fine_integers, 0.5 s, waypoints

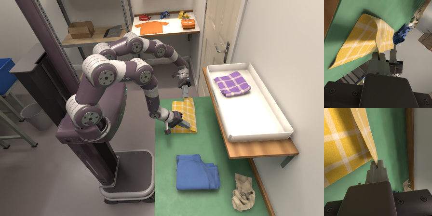R 469 -8 825, 77 1 -64, 64 -5 77, 2. L 485 230 829, -1 -90 -44, 43 -40 81, 2. Base. Camera 371 -630 1653, -4 68 -73, 100 -2 -7
46904,-831,82513,17437,16671,8312,186,48473,23040,82864,19863,4464,-2908,190,0,0,0

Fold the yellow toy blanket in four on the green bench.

41186,-64,81041,17340,16118,8238,295,43391,23871,81102,19088,1768,-2002,0,1,8,1
